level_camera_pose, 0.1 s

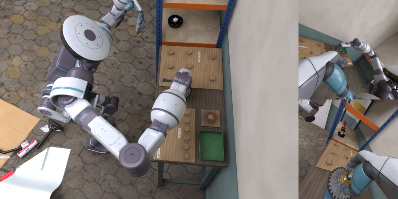R 157 1390 846, 1 100 0, 36 0 93, 50, tips 22 23 153, 34 93 155, 9 93 155. L -150 1190 1128, -52 32 -80, -86 -19 48, 119, tips 21 14 152, 30 -130 154, 6 -130 154. Base. Camera 2341, -2 88 48, 100 2 0
R539847461501600500536500593050t500500500i500500500m500500500 L463798532448532420414481548119t500500500i500500500m500500500 B500500500

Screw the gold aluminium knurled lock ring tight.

R539848461500600500503500600050t500499500m500501500 L463798532448532420414480548119
